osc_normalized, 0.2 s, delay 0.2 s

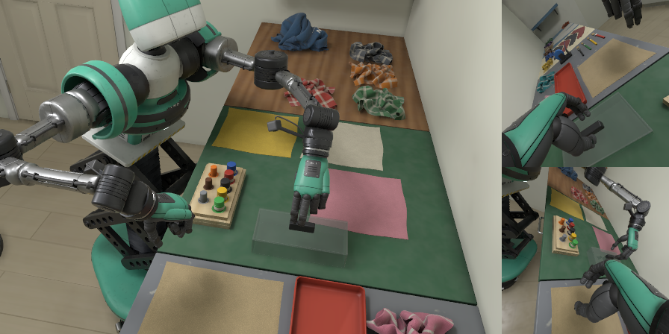R 447 -398 977, 0 1 -100, 24 97 1, 33, tips 15 23 125, 23 71 126, 6 71 125, -10 40 66, -21 39 59. L 626 -150 943, -1 0 -100, -35 94 1, 35, tips 15 -22 124, 23 -72 125, 6 -72 126, -10 -40 66, -21 -39 60. Base. Camera 889 -875 1643, -38 70 -60, 86 51 5

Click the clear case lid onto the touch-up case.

[0.000, 0.000, 0.000, 0.000, 0.000, 0.000, 0.30, 0.000, 0.000, 0.000, 0.000, 0.000, 0.000, 0.000, 0.000, 0.000, 0.000, 0.000, 0.000, 0.000, 0.000, 0.000, 0.000, 0.000, 0.000, 0.000, 0.000, 0.000, 0.28, 0.000, 0.000, 0.000, 0.000, 0.000, 0.000, 0.000, 0.000, 0.000, 0.000, 0.000, 0.000, 0.000, 0.000, 0.000, 0.000, 0.000, 0.000]
